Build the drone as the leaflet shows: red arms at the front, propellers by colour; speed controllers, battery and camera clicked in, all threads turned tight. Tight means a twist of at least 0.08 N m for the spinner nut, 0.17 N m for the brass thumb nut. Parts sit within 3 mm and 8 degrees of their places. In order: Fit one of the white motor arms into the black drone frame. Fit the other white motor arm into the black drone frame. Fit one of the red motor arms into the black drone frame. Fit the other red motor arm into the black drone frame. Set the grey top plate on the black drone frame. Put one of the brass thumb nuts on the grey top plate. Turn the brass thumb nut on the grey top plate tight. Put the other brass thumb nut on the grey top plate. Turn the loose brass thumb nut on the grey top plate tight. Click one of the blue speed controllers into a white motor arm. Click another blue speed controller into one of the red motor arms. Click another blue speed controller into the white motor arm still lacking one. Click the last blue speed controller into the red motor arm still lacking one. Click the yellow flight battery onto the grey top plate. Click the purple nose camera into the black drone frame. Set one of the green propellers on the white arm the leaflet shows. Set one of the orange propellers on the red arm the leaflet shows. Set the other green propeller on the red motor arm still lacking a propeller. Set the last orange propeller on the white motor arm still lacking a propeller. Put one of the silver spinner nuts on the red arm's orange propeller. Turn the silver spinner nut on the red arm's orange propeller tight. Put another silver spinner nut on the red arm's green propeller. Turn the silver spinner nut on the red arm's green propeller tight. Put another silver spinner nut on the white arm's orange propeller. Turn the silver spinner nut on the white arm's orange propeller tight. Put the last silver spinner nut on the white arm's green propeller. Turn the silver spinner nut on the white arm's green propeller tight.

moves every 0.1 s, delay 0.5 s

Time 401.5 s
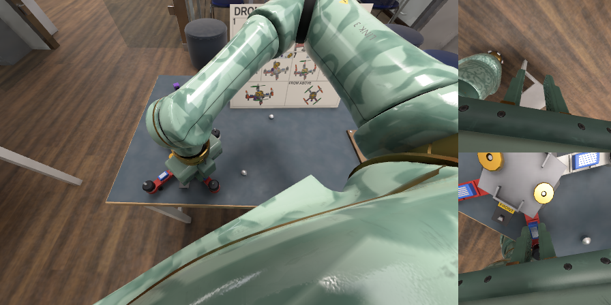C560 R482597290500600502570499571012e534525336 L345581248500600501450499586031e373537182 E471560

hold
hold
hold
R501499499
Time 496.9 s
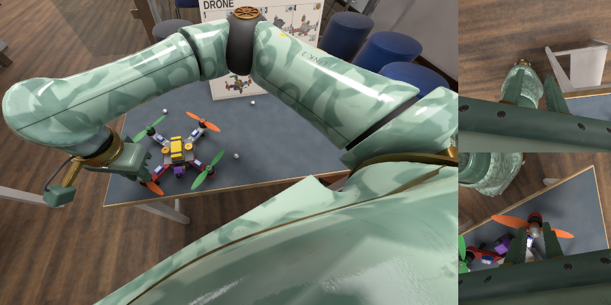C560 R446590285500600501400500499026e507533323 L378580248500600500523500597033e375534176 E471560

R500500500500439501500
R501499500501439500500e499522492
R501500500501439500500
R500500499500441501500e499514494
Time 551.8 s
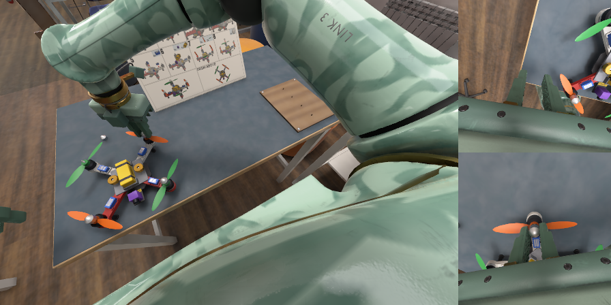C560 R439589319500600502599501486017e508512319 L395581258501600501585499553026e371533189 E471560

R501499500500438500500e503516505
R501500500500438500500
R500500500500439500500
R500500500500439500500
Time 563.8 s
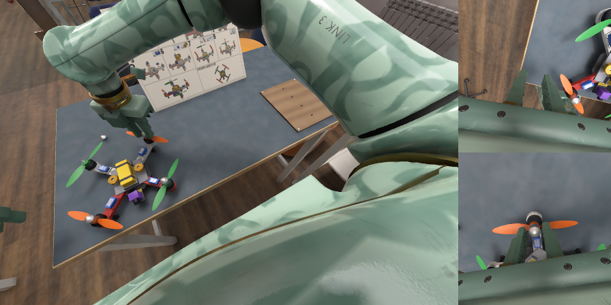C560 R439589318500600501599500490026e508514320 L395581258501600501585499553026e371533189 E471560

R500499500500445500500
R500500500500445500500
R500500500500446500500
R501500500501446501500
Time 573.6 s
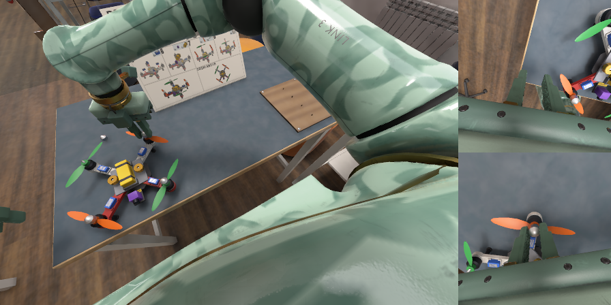C560 R439589318499600502599500511017e509517322 L395580258501600501585499553026e371533189 E471560

R500497500500500500509 L500503532500472500500
R501484500500499500500 L500504542500460500500
R505470501500497500500e508480499 L499503544500452500500
R521463504500490500500e523474507 L500502544500448500500
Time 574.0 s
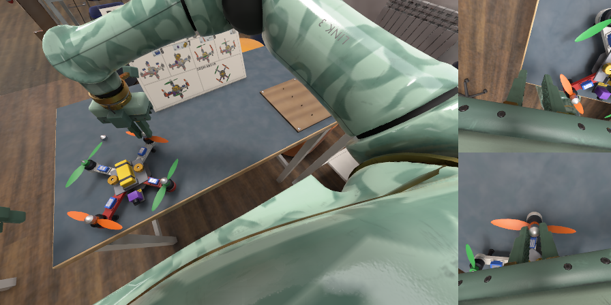C560 R439589318500600502600500509017e509516322 L395580258501600501585499553026e371533189 E471560

R539464508500482500500 L500503545500447500500
R554474512500477500500 L500503546500448501500
R562487513500475499500 L500504546500447501500
R565496514500474499500 L500504545501447500500
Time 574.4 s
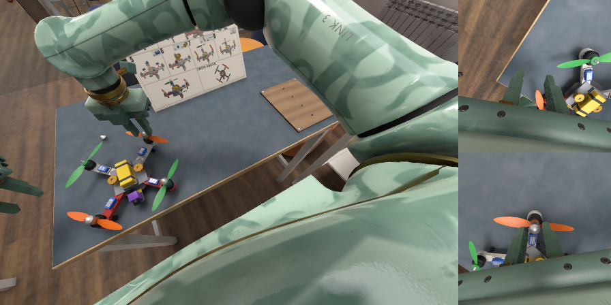C560 R439585318500600502600500510026e509515321 L395582271501600500555499584033e370533200 E471560

R565500514500474499500 L500504545501447500500
R563505513500475499500 L499505544501448501500
R559511512499477499500 L499507545501447501500
R544517509499484499500 L499511544501447500500e522495538
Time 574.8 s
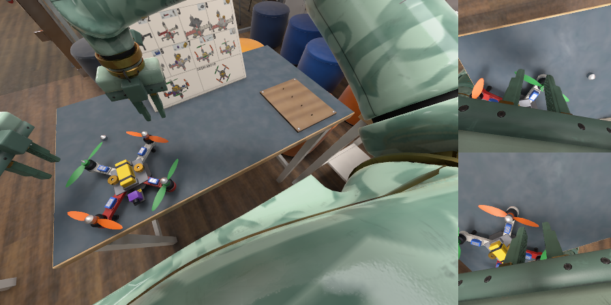C560 R456572322499600502594500535026e524506327 L395583290501600499482501598033e372531219 E471560

R528519505500491499500 L499516541501449500500
R513513502500496499500 L499522531501459500500
R505505500500498499500 L500525521501471500500
L500517511501485500500
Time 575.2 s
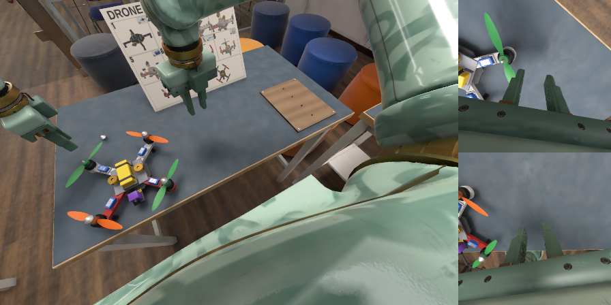C560 R482573328499600502575500566026e551508334 L394586309501600499419501558033e377528236 E471560

hold
hold
L500500499
hold
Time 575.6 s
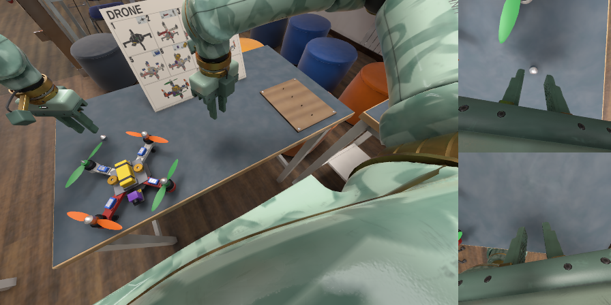C560 R492579330499600501566500575026e564515336 L394594324501600500400501496033e387528251 E471560

hold
L500509500
L500518500500500501500
L500521500
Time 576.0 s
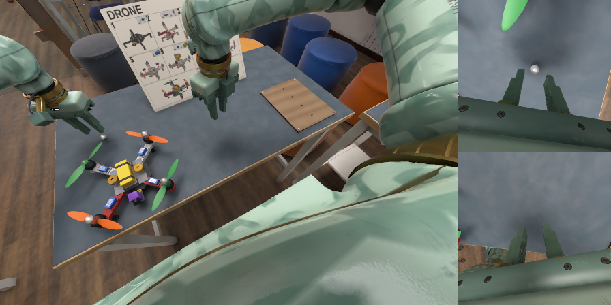C560 R493580330500600501566499575026e564515336 L394597326501600500401501488033e389530254 E471560

L500517500
L501512500500500500500
L501508499
L500504499
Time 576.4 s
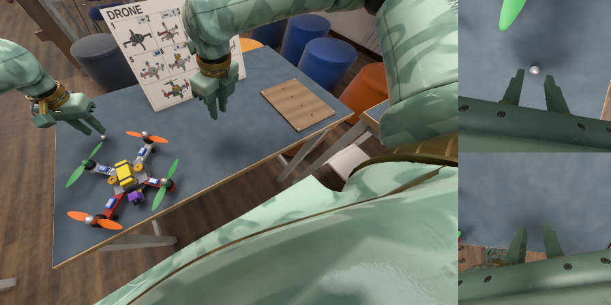C560 R493580330500600501566499575026e564515336 L394599326501600500401501488033e389531254 E471560

hold
hold
L501500500500500500475
hold
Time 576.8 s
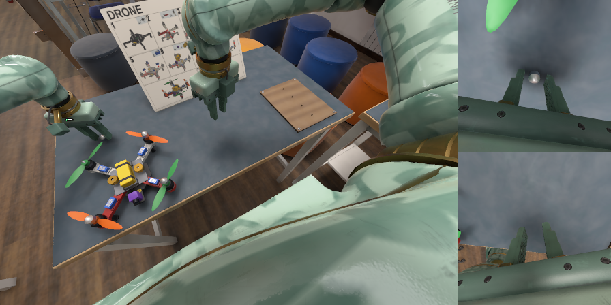C560 R493580330500600501566499575026e564515336 L394606326500600500401500488033e390536255 E471560

hold
L500499499
L500497499
L500486499500497500500
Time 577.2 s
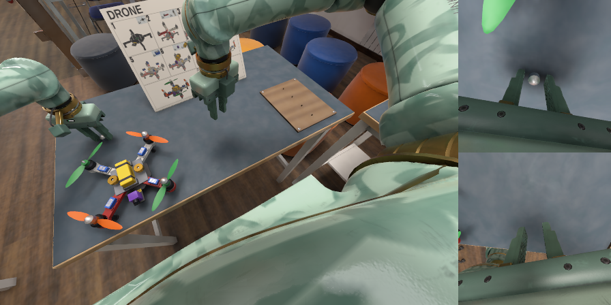C560 R493580330500600501566499575026e564515336 L394607326500600500401500488033e390536255 E471560

L501475498500493500500
L502473496500487500500
L502478493500483500500
L502482491500482500500e495482492
L503483490500482500500
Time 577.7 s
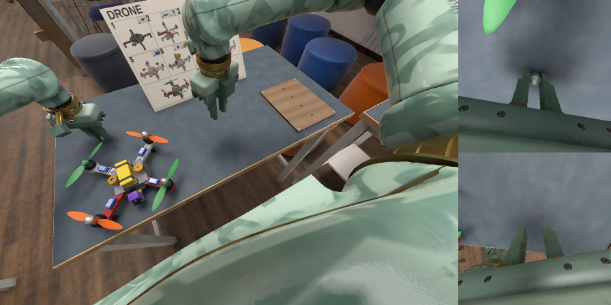C560 R493580330500600501566499575026e564515336 L394607326500600500401500488016e390536255 E471560

L504485489499482500500
L504486488499481499500
L505487487500482499500
L505489486500482500500
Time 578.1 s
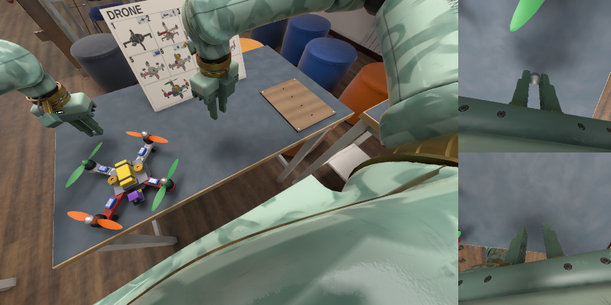C560 R493580330500600501566499575026e564515336 L395597324500600500404500471016e388530253 E471560

L505489485500482500500
L505490484500481500500
L505491484500481500500
L505492484499482500500
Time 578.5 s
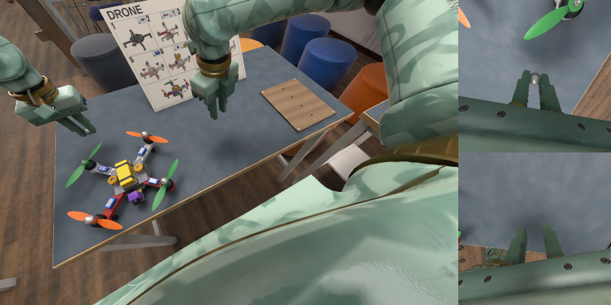C560 R493580330500600501566499575026e564515336 L396591320500600500416500446016e386523249 E471560

L506492484499482500500
L506493483500482500500
L505493483500482500500
L505494483500482499500
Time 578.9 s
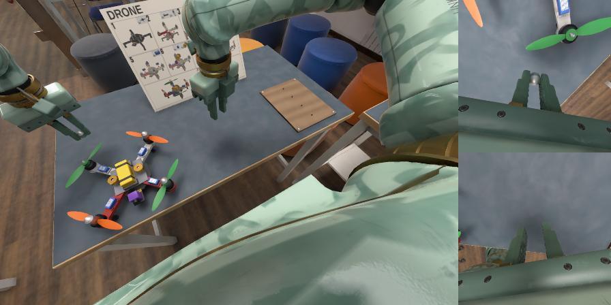C560 R493580330500600501566499575026e564515336 L398586314500600501433501426016e383518244 E471560

L506495483500481499500
L506497482500482500500
L506502481499485500500e498491488
L506507482499489500500e498495491
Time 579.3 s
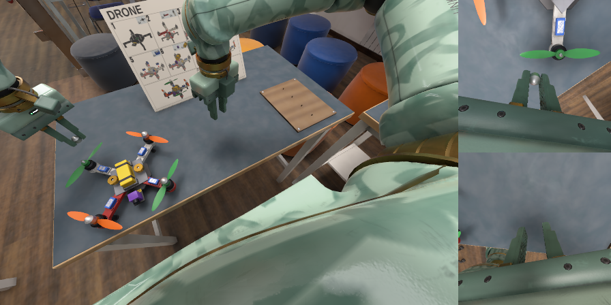C560 R493580330500600501566499575026e564515336 L400583307500600500455500411016e382513238 E471560

L504506489500494500500e498499494
L501503496500498500500e499501498
Le500500500
hold
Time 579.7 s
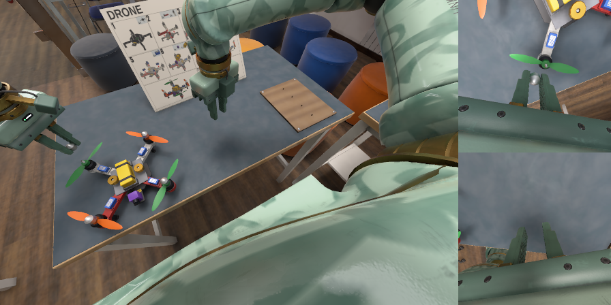C560 R493580330500600501566499575026e564515336 L402582300500600501481501402016e380509233 E471560

hold
L500502500
L500504501
L500505501
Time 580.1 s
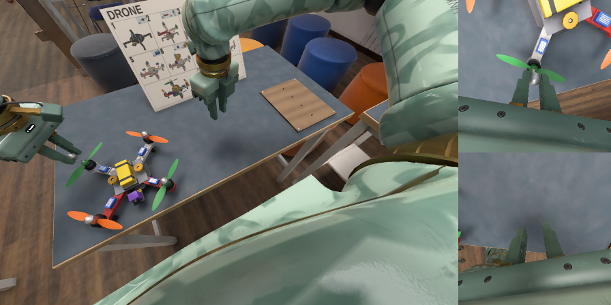C560 R493580330500600501566499575026e564515336 L404584295500600500492500400016e380508230 E471560

L501504500
L501504500
L500505500
L500505500
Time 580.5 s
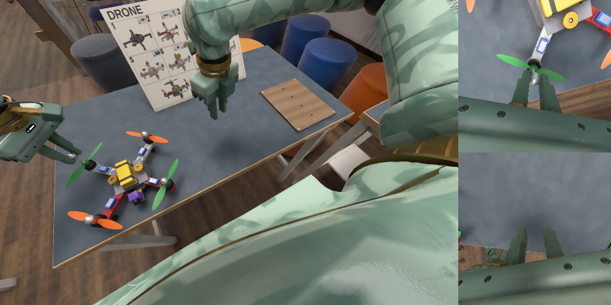C560 R493580330500600501566499575026e564515336 L404584295500600500492500400016e380508230 E471560

L500505500
L500505499
L500505499
L500505500
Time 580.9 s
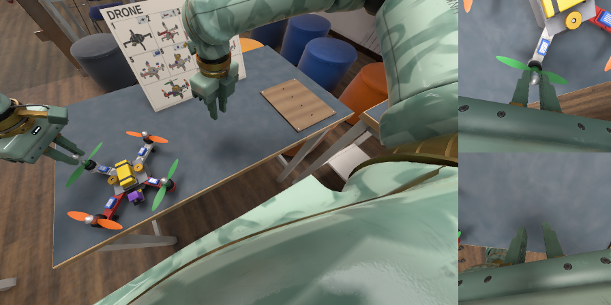C560 R493580330500600501566499575026e564515336 L404586296501600500491500400016e380509231 E471560

L500505500
L500499500
hold
hold
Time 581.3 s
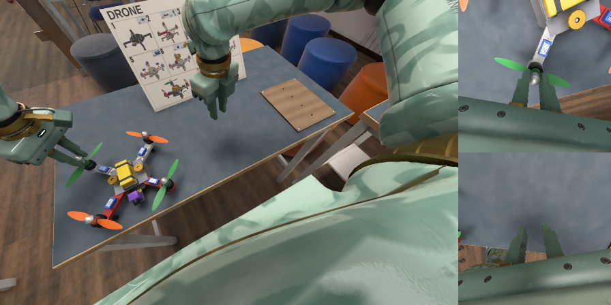C560 R493580330500600501566499575026e564515336 L404589296500600500491500400016e379510232 E471560

hold
hold
hold
L500500500500501500504
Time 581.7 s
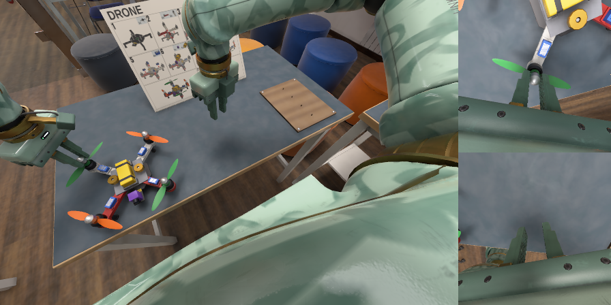C560 R493580330500600501566499575026e564515336 L404590296500600500491500400016e379511232 E471560

L500500500501508500500
L500500500501519500500
L500500500500536500500
L500500500500551500500
L500500499500558500500
L500500499501559500500
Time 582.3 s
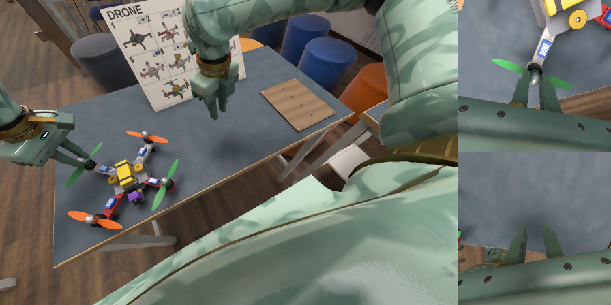C560 R493580330500600501566499575026e564515336 L404590296501600500491500400016e379511232 E471560

L500500499500559500500
L500500499500559500500
L500500500500559500500
L500500500500559500500
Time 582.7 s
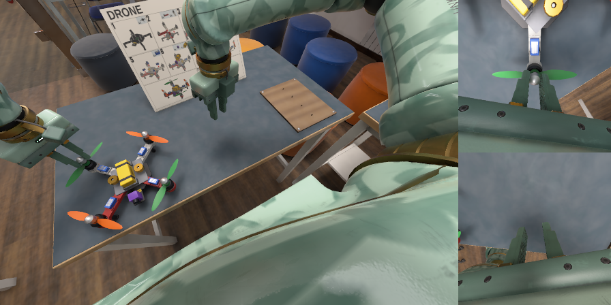C560 R493580330500600501566499575026e564515336 L404590296501600500446500416017e378515231 E471560

L499500500500558500500
L499500500501559500500
L499500500501559500500
L499500500500559500500
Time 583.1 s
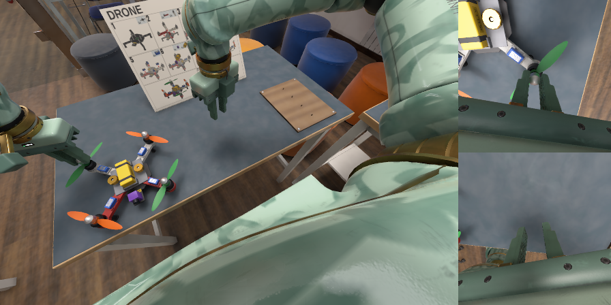C560 R493580330500600501566499575026e564515336 L404590296501600500401501486017e376521230 E471560

L499500500500559501500e499509499
L500500500501559501500
L500500500501559500500
L500500500500559500500
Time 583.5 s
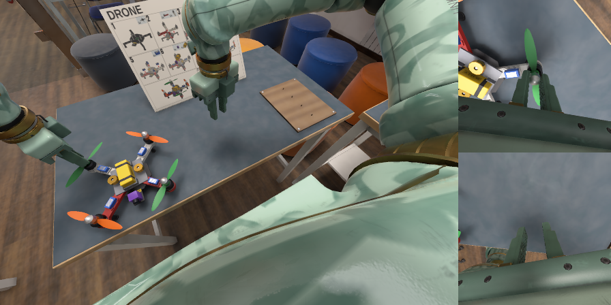C560 R493580330500600501566499575026e564515336 L403590296501600500425501566017e375527229 E471560

L500500500500559500500
L500500500501559500500
L500500500501559500500
L500500500500558500500
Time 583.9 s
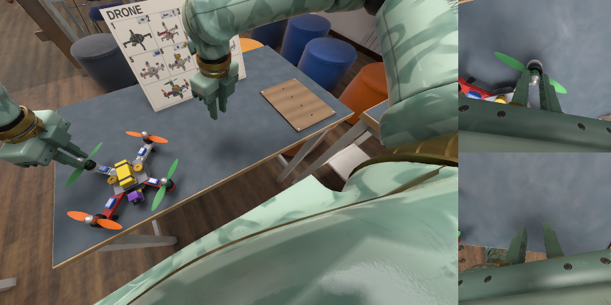C560 R493580330500600501566499575026e564515336 L403590296501600500502500600017e374532229 E471560

L500500500500559500500
L500500500501557500500
L500500500501544500500
L500500500500528500510
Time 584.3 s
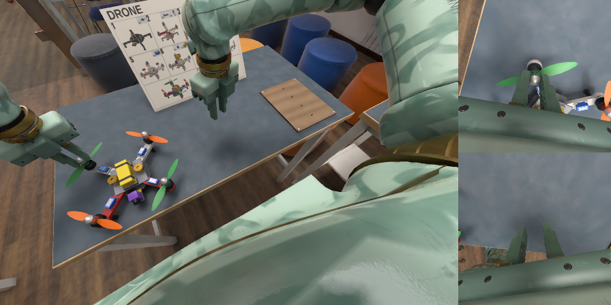C560 R493580330500600501566499575026e564515336 L404590296501600500577499564017e374537229 E471560

L500500500500511500509
L500500500500499500500
L500499499500494500500
L501499499500493500500
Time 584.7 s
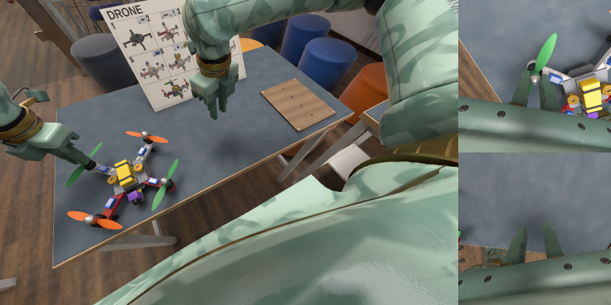C560 R493580330500600501566499575026e564515336 L404590296501600500599499485017e375543229 E471560

L501500499500492500500
L500500500500488500500
L500499500501471500500
L500498500501451500500
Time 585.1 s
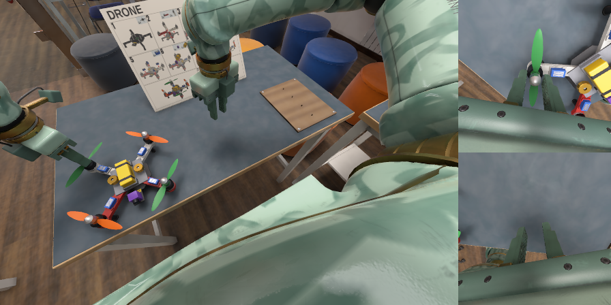C560 R493580330500600501566499575026e564515336 L403590296501600500593499463026e375544229 E471560

L501499499500441500500
L501499499500439500500
L500499499500439500500
L500499500500438499500
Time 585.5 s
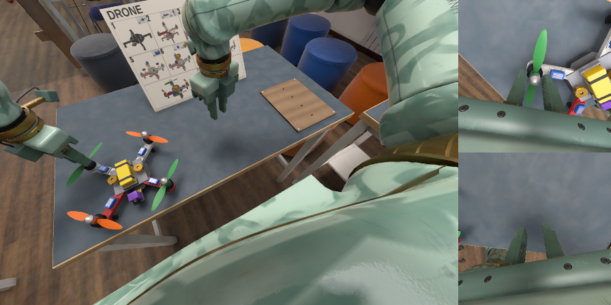C560 R493580330500600501566499575026e564515336 L404590296501600500597499475026e375543229 E471560

L500499500500438499500
L501499499500439500500
L501499499500439500500
L500500500500439500500e501484501
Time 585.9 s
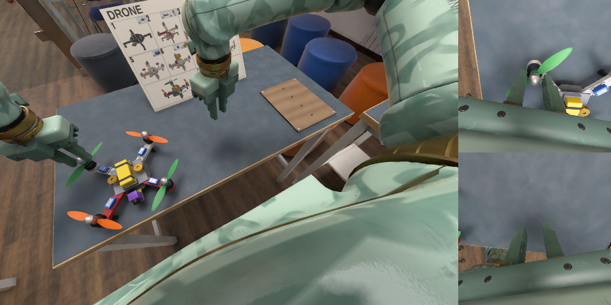C560 R493580330500600501566499575026e564515336 L404590296500600500586499550026e374538229 E471560

L500500500499439500500
L500499500499439500500
L501499499500438500500
L500499499500438500500
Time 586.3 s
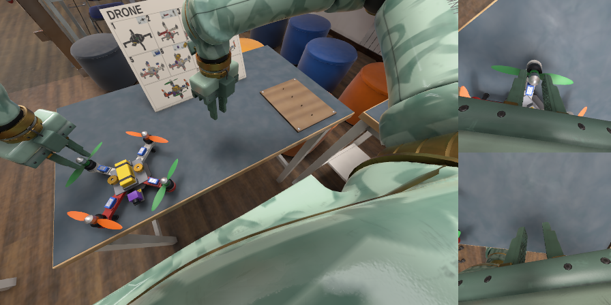C560 R493580330500600501566499575026e564515336 L404590296501600501514499599026e374533229 E471560

L500499499500439500500
L500499500500439500500
L501499500500438500500
L501499500500438500500
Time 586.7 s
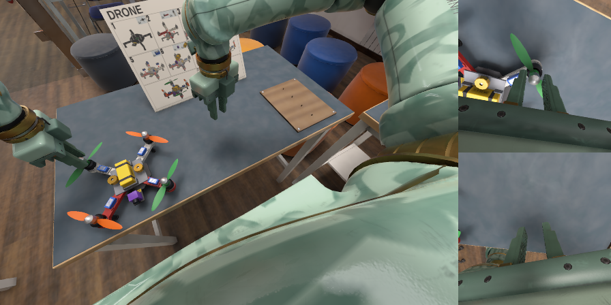C560 R493580330500600501566499575026e564515336 L403590296500600500432500573026e375527230 E471560

L501500499500439500500e504483501
L500500499500439500500
L500499500500439500500
L500499500500442500500
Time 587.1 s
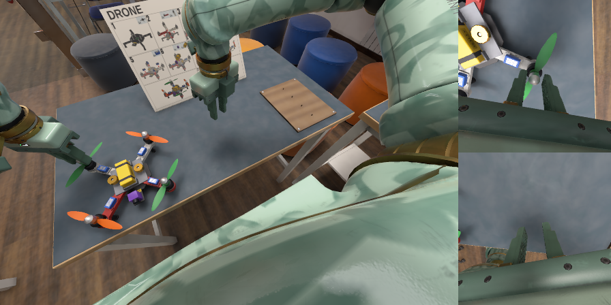C560 R493580330500600501566499575026e564515336 L403590296500600500400500492026e376521230 E471560

L500499499501455500500
L501499499501472500486
L501499499500494500500
L500500500500515500500
